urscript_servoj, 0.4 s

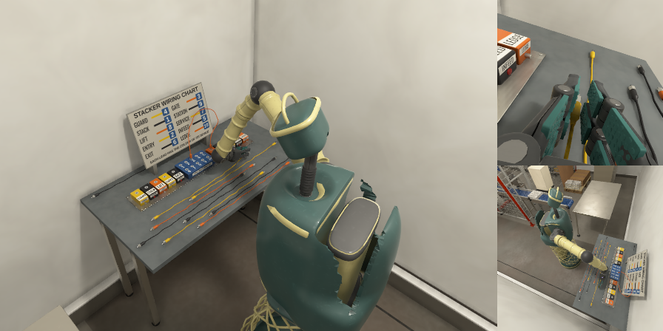R joints 113 29 9 94 -102 -83 -22, 697 -616 913, -15 -92 -37, -99 16 0, 14. Torso joints 724. Base. Camera -263 829 2212, 42 -65 -63, -83 -55 1
servoj([1.9792, 0.4988, 0.1511, 1.6372, -1.7717, -1.4464, -0.3860])
rq_move(224)
set_torso([0.724])
set_base([0.000, 0.000, 0.0000])

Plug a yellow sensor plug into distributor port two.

servoj([2.0612, 0.5119, 0.2741, 1.5737, -1.5554, -1.5040, -0.3273])
rq_move(255)
set_base([0.000, 0.000, 0.0004])
